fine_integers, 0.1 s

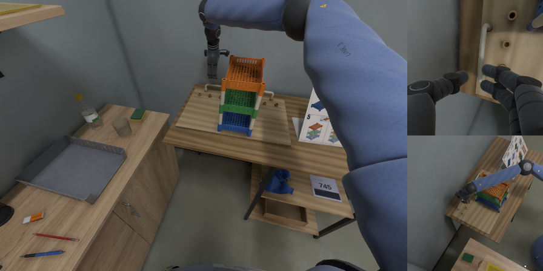R 1112 -117 160, 32 -10 -94, -90 26 -34, 21, tips 0 -23 175, 15 21 177, -15 21 177. Base. Camera 140 -7 629, 69 -3 -72, -5 -100 0
111221,-11677,15975,-17480,23268,-4143,2067,0,-2261,17463,1517,2050,17678,-1517,2062,17674,0,0,0

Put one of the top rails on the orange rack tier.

110879,-12207,13096,-17492,23215,-4115,2962,0,-2714,17620,1517,2525,17817,-1517,2539,17813,8,-3,0
